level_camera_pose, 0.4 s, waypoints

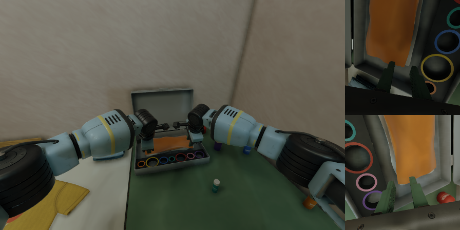R 90 425 515, -7 93 37, -20 -37 90, 28. L -115 425 470, -8 93 37, 18 38 -91, 30. Base. Head -7 28. Camera 1274, 0 47 88, 100 0 0
R522606379493593537480463590028 L471606367492593537518538409030 B500500500 E500500

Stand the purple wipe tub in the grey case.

R524592370495596529479470593042 L471591356494596529521529407037
